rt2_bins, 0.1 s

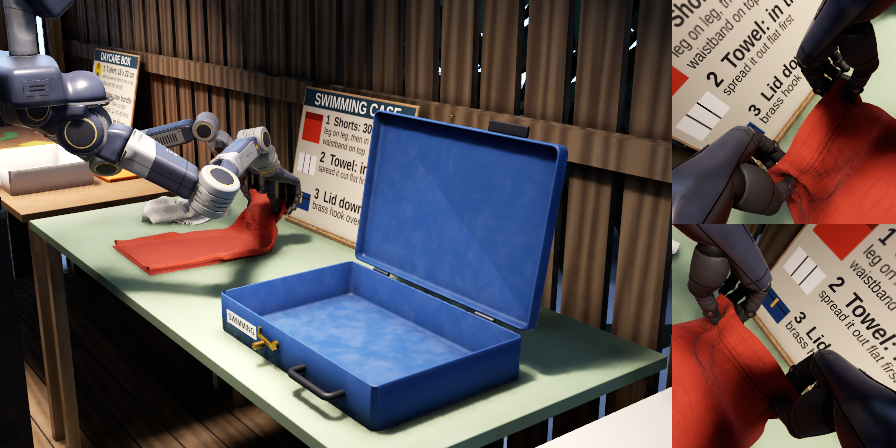R 627 -99 111, 1 1 -100, 93 37 1, 0, tips 17 46 121, 22 61 126, 4 56 124, -13 52 121, -27 55 110. L 628 46 112, 1 0 -100, -92 39 -1, 1, tips 17 -44 122, 22 -62 126, 4 -59 125, -13 -54 122, -28 -55 110. Base. Camera -535 -1988 716, 56 78 -28, 81 -58 -1

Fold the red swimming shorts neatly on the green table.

0 121 129 134 129 125 127 255 128 128 128 128 128 128 128 128 128 128 128 128 128 128 128 121 128 135 127 125 129 255 128 128 128 128 128 128 128 128 128 128 128 128 128 128 128 128 128 128
